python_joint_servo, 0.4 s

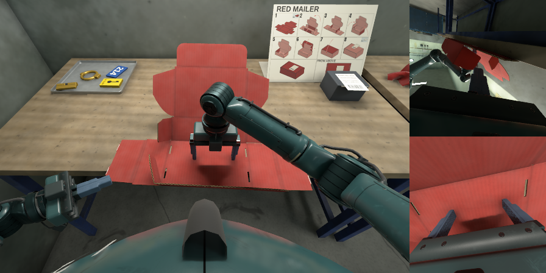R joints 51 11 -59 88 49 -106 61, 456 -28 795, 1 0 -100, -2 -100 0, 106. L joints -28 41 11 107 -49 58 -98, 352 251 825, 49 -87 -9, 87 49 3, 0. Torso joints 339. Base. Head 0 48. Camera 107 0 1265, 67 0 -74, 0 -100 0
right.servo_j([0.896, 0.198, -1.026, 1.542, 0.861, -1.852, 1.065])
right.gripper.move(0.106)
left.servo_j([-0.496, 0.709, 0.196, 1.870, -0.861, 1.005, -1.712])
left.gripper.move(0.000)
torso.move(0.339)
base.move(0.000, 0.000, 0.000)
head.move(-0.001, 0.837)

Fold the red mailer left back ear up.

right.servo_j([0.883, 0.204, -1.032, 1.539, 0.859, -1.836, 1.055])
left.servo_j([-0.452, 0.582, 0.155, 1.649, -0.834, 1.125, -1.904])
head.move(0.000, 0.836)
